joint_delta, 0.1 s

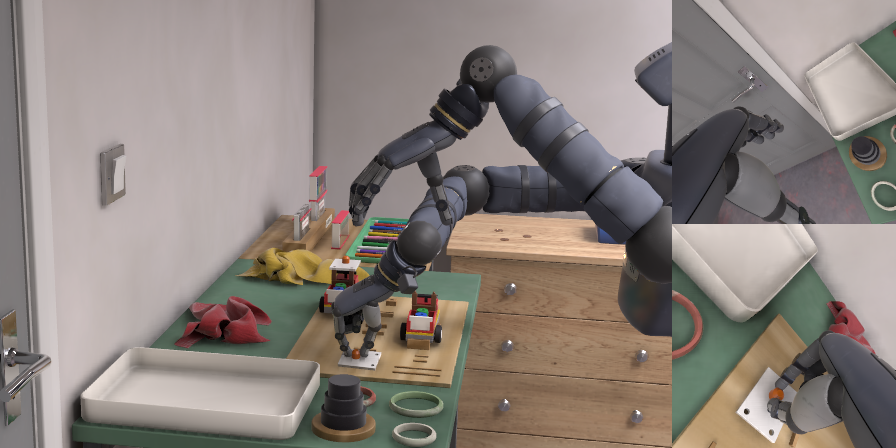R joints 88 2 -95 79 -129 86 -103, 592 63 886, -1 -17 -99, 100 0 -1, 4, tips 15 33 125, 16 58 126, 7 45 64, -10 42 58, -22 41 52. L joints 121 66 -81 91 88 -94 25, 520 391 1200, 0 0 -100, -100 0 0, 96, tips 15 12 123, 21 -106 124, 4 -106 125, -13 -107 122, -28 -104 102. Torso joints 621. Camera 533 1865 1550, 5 -97 -24, -100 -6 2

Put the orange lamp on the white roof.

R499501500501499499502501t500498500i500502500m500500500r500500500l501499501
